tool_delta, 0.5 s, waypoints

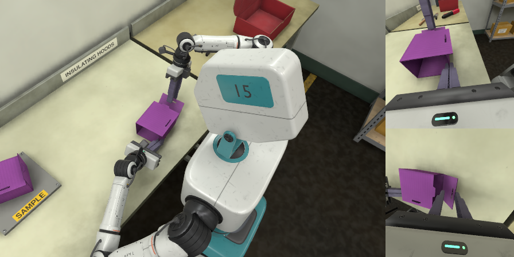R 12 995 850, -14 96 -25, 46 29 84, 33. L -27 1058 662, 41 50 76, 88 1 -48, 1. Base. Camera 1077, 8 82 57, 99 -10 0

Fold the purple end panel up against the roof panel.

R500441493516500500498 L498500502501500499499 B500500500
